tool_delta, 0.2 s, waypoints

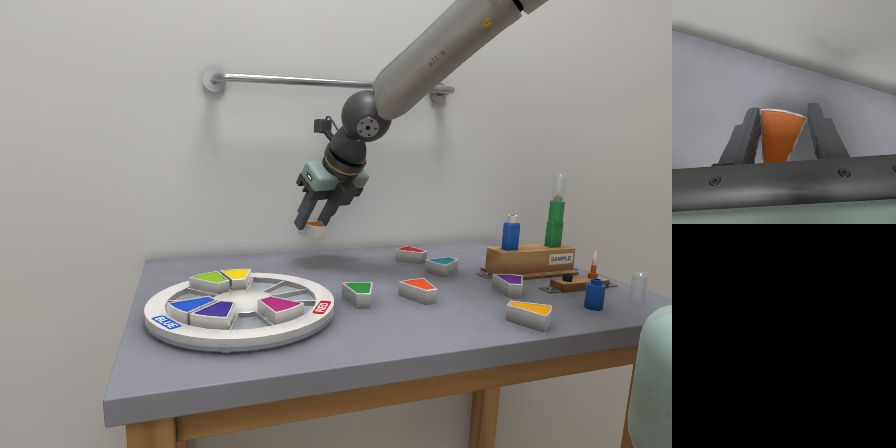R -39 152 820, -38 81 45, 76 0 65, 42. Camera 1009, 0 19 98, 100 -2 0

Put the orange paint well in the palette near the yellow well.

R483473479484500521490
